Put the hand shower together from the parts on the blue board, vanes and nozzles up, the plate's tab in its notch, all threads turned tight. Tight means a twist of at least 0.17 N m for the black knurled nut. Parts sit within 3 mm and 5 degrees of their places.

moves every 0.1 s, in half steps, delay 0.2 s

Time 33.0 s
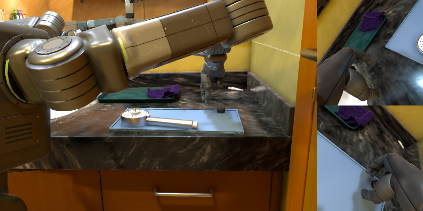C516 R541566494499600499506501600039t515520625i524574625m507574625r490540566l479539559e536499393 L437551499500600500443500418060t515491624i524416625m507416625r490460566l479461560e345509496

R518506504501494498500e497508516
R506500500
hold
hold
hold
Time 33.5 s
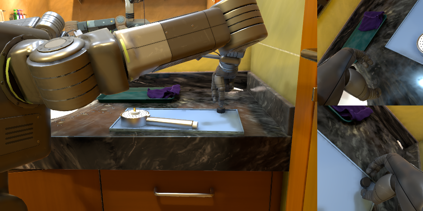C516 R550568496500600500499500600039t515520625i524574625m507574625r490540566l479539559e536503397 L437551499500600499443500418060t515491624i524416625m507416625r490460566l479461560e345509496

R502504505t500502500i500498500m500498500
R509510510t500505499m500498499
R511520510t500502500m500498500
R510524508e494510519
R503522503e493502514
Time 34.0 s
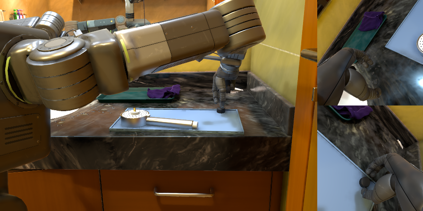C516 R551570497500600499500501600034t515523624i524572625m507572625r490540566l479539559e535504399 L437551499500600500443500418060t515491624i524416625m507416625r490460566l479461560e345509496

R499510502
hold
hold
R498498499
hold
